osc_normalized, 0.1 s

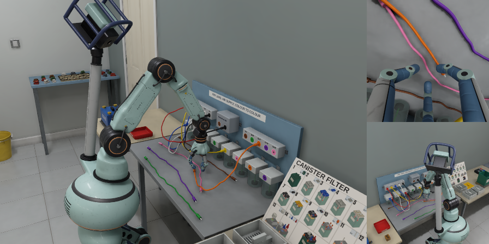R 394 -35 43, 0 1 -100, 0 100 1, 40, tips 0 -28 146, 24 14 146, -24 14 146. Base. Camera -397 -1257 871, 46 81 -37, 87 -49 0

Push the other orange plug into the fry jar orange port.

[-0.001, 0.000, 0.061, 0.000, 0.000, 0.000, 0.44, 0.000, 0.000, 0.000, 0.000, 0.000, 0.000, 0.000, 0.000, 0.000, 0.000, 0.000, 0.000]
